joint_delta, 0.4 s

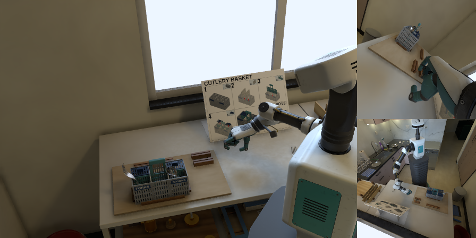R joints 6 51 80 100 -59 -70, 461 -421 75, 26 22 -94, 65 68 33, 30, tips 16 16 107, 16 78 108, 6 44 74, -10 40 66, -21 39 59. Torso joints 458. Base. Camera -132 721 1129, 51 -65 -56, -82 -57 -7

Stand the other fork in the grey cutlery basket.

R376619460636514488500i500500500m500500500l500500500 B500500500
